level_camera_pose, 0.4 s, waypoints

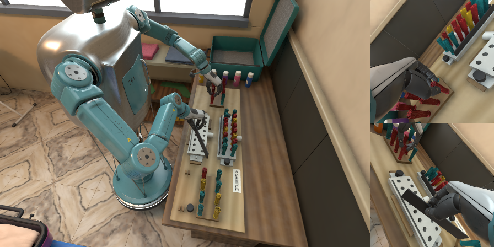R 45 708 619, 3 100 1, 97 -3 25, 0, tips 15 39 124, 21 52 126, 4 54 125. L 154 718 877, 0 100 1, -93 0 36, 12, tips 15 -33 124, 22 -60 126, 3 -60 125. Base. Camera 1628, -1 74 67, 100 1 0
R511677405503600501597497525000t500500500i500500500m500500500 L539679469500600501407500536012t500500500i500500500m500500500 B500500500

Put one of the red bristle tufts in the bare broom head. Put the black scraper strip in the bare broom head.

R510679422505600500599495486000t501514495i499490496m500495498 L539679469500600501407500536000t501482494i499512496m501506497
